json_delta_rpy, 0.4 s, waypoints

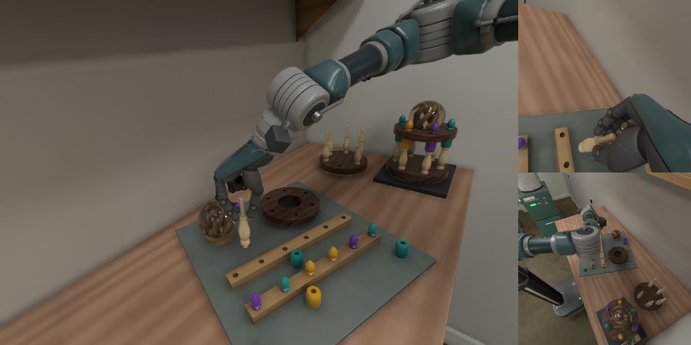R 575 26 154, 0 0 -100, 90 44 1, 10, tips 15 31 124, 24 56 126, 6 56 124, -10 40 60, -21 40 55. Base. Camera 300 300 421, 57 -70 -44, -80 -60 -9

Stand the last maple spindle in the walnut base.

{"arm": {"position": {"x": 0.2, "y": -99.9, "z": 1.2}, "rotation": {"roll": -0.2, "pitch": 0.2, "yaw": -17.1}, "grip": 0.00, "thumb": {"thumb_x": 1.7, "thumb_y": 9.6, "thumb_z": -2.3}, "index": {"index_x": -2.0, "index_y": -7.0, "index_z": -2.0}, "middle": {"middle_x": -0.2, "middle_y": -3.5, "middle_z": -1.7}, "ring": {"ring_x": -0.4, "ring_y": 0.9, "ring_z": -3.0}, "little": {"little_x": -0.4, "little_y": 0.8, "little_z": -2.7}}, "base": {"forward": 0.1, "left": 0.0, "turn_left": 0.0}}
